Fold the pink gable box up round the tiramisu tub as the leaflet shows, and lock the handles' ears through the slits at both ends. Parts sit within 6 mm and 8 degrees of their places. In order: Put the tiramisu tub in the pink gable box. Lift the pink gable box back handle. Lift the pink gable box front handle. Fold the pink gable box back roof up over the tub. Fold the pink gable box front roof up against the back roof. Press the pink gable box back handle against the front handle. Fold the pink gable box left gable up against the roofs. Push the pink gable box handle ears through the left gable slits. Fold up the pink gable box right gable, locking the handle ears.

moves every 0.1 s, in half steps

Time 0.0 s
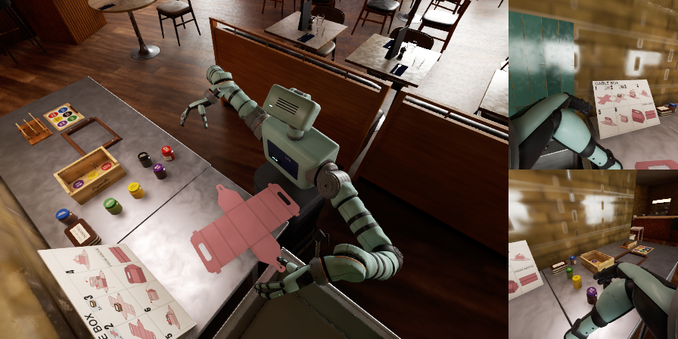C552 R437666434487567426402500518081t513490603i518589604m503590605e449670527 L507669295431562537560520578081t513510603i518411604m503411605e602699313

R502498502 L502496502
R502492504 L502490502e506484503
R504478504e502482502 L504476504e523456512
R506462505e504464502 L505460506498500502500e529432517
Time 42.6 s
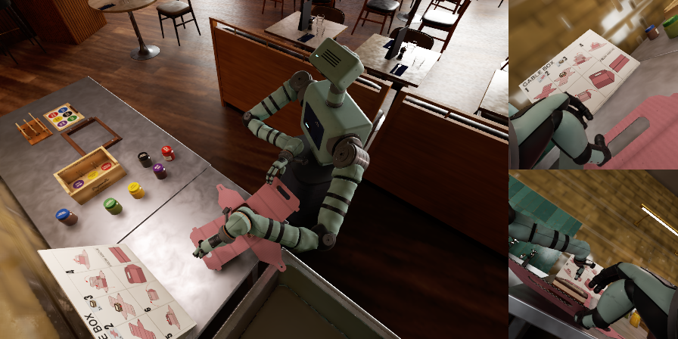C552 R516715398468563430445427460042t513512605i518567605m503566605e492711492 L452717324468595493576530557018t514482590i514440592m506464562e556705334

L510486495524502478500
L511486493526502478500
L511486491526502476500
L511488493524502476500
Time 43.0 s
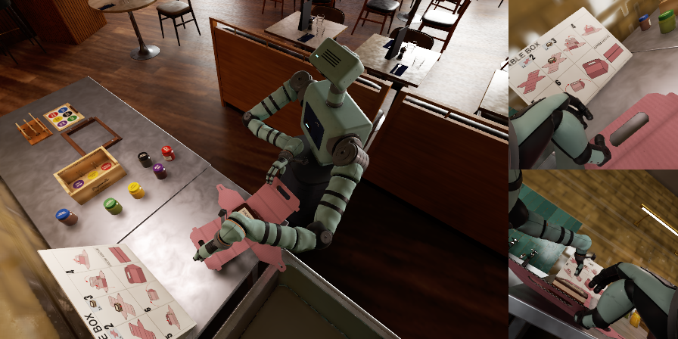C552 R516715398468563430445427460042t513512605i518567605m503566605e492711492 L455715323485598512580504560018t514482590i514440592m506464562e551698333

L510488495522502478500
L508490499513502487500
L504494502504500496500
hold
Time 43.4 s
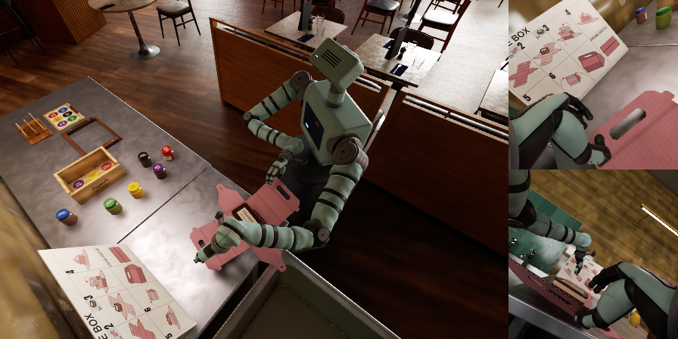C552 R516715398468563430445427460042t513512605i518567605m503566605e492711492 L456715322493598521580493559018t514482590i514440592m506464562e548695334

Rt500501500
hold
Rt500501500
Rt500501500 Lt503498501i500498501m500500501
Rt500501500 Lt521487503i500485506m499501513
Rt500501500 Lt537471497i502462504m498476538
Rt499500500 Lt538456485i507448491m498432537
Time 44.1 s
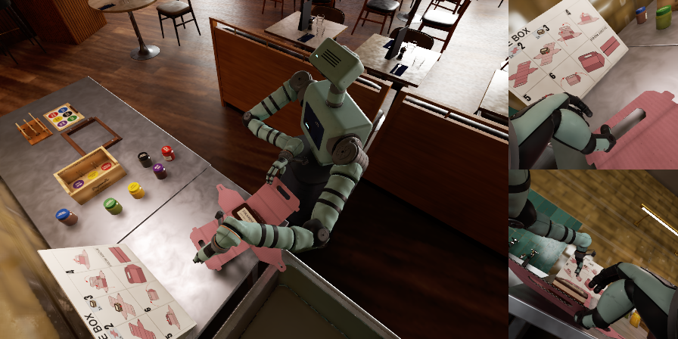C552 R516715398468563430445427460042t513512605i518567605m503566605e492711492 L456715322493598521580493559016t535471594i513422598m504462580e548695334

Rt500499500 Lt520449473i507458484m499415512
Rt501500500 Lt498457473i506481490m500435489
Rt500501500 Lt488472482i504493494
Rt500501500 Lt490487490i502501500
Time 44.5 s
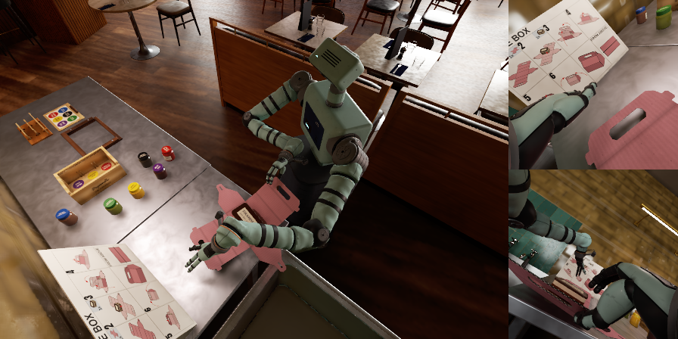C552 R516715398468563430445427460043t513511605i518567605m503566605e492711492 L456715322493598521580493559025t553417564i521382585m503378592e548695334

Lt496497499i500514508m500506503
Lt502503503i498534510m501527510
Lt504505505i498543503m501543506
Lt504505504i498534496m500541497
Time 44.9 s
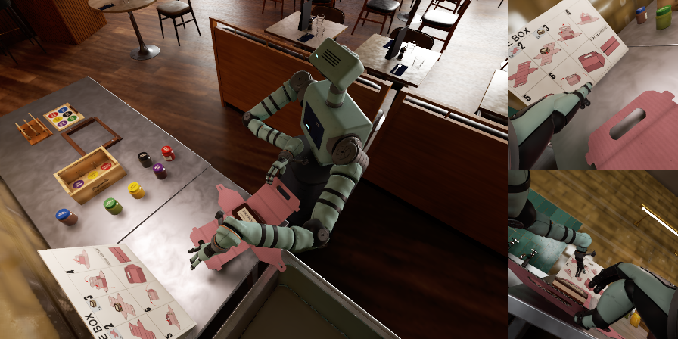C552 R516715398468563430445427460043t513512605i518567605m503566605e492711492 L456715322493598521580493559000t551416565i520415594m504403601e548695334

Rt500501500 Lt503503502m500524494
Lt502502501i500506497
Lm500504498
hold
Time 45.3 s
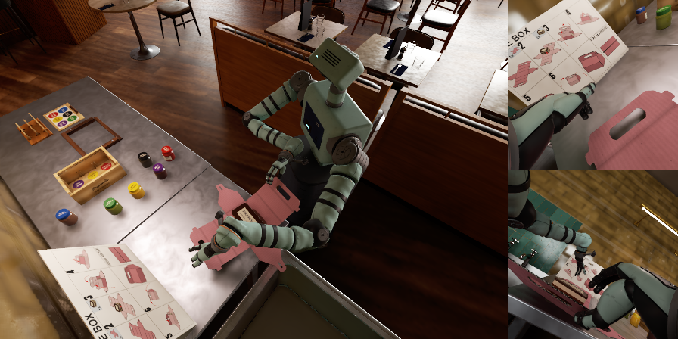C552 R516715398468563430445427460043t513512605i518567605m503566605e492711492 L456715322493598521580493559000t554419567i519432589m504427595e548695334

L502510500
Rt500502500 L501536494496500498500
L499552492
L501554494496500498500
